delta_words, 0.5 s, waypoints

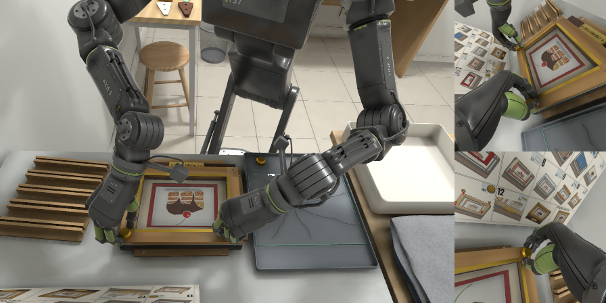R -160 596 295, 2 100 0, -54 1 -84, 16, tips 14 30 124, 24 63 126, 6 59 124, -10 40 65, -21 39 59. L 70 597 312, -1 100 1, 99 0 15, 5, tips 22 -41 121, 24 -59 124, 6 -63 124, -10 -40 63, -21 -39 57. Base. Camera 1452, 7 75 66, 100 -9 0

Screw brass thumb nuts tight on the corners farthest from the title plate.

R right 2 down 4 near 2 cw 45 close 16t508527489i497484495m500489495r500500494l501500495 L right 3 near 10 tipnear 1 cw 43 close 5t496484495i497509497m499514495r500500495l500499496 B500500500
